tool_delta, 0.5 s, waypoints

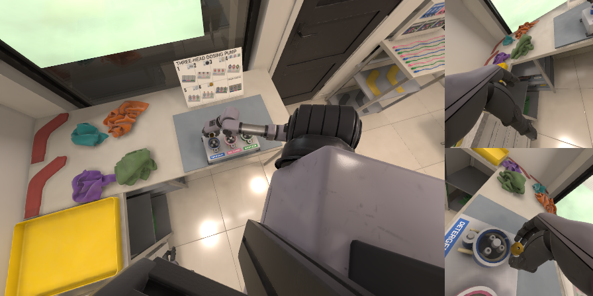R -62 821 353, 1 100 1, -100 1 0, 34, tips 15 22 125, 23 71 125, 5 71 125, -11 40 65, -27 38 59. L -163 710 -249, 0 100 0, 78 0 -63, 96, tips 15 12 123, 26 -105 124, 5 -106 125, -16 -106 122, -40 -102 103. Base. Camera 1732, 0 95 31, 100 0 0

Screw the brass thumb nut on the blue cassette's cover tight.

R500501499499500370489t500506500i500496500m500494500r500500501l500500501 L500500500500500500500 B500500500
